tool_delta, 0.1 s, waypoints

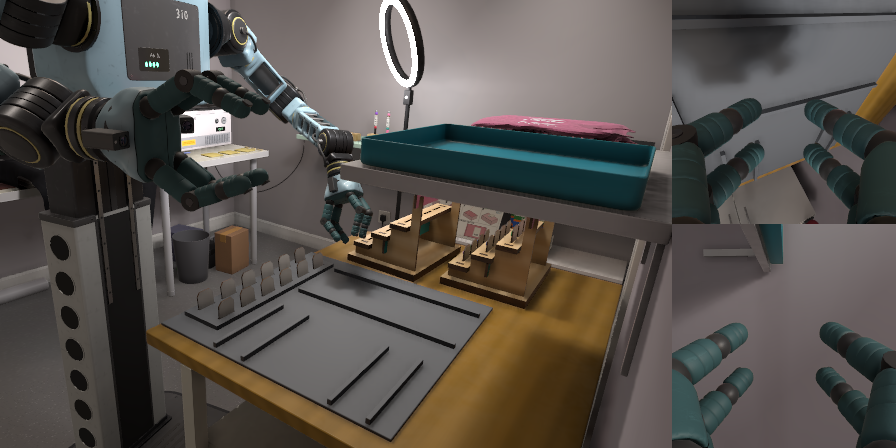R -76 66 410, 96 1 -27, 1 -100 0, 48, tips 18 -32 131, 19 32 131, -19 32 131, -19 -32 131. L 47 346 980, 19 82 -55, 81 -44 -38, 28, tips 18 21 131, 19 -23 131, -19 -23 131, -19 23 131. Base. Camera 470, 2 31 95, 100 -5 0

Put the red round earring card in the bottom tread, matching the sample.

R500500500500500500501t500500500i500500500m500501500r500500500 L477475511513512501488t500494500i500508500m500509500r500491500 B500500500
